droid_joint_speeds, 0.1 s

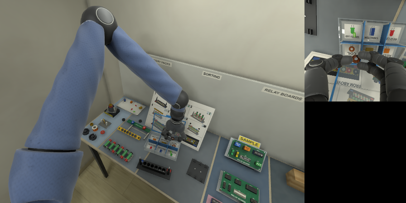R joints 136 40 95 117 43 12 84, 127 -858 77, 1 -3 -100, 91 41 0, 11, tips 0 -18 158, 15 16 160, -15 15 160. Torso joints 660. Base. Camera -147 -382 845, 53 -54 -65, -71 -70 1

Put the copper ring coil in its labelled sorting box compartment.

[-0.06, 0.16, 0.16, -0.08, -0.08, -0.05, 0.07, 0.95, 0.000, 0.000, 0.000, 0.000, 0.000, 0.000, 0.000, 0.000, 0.000, 0.002, 0.000, 0.000, 0.00]
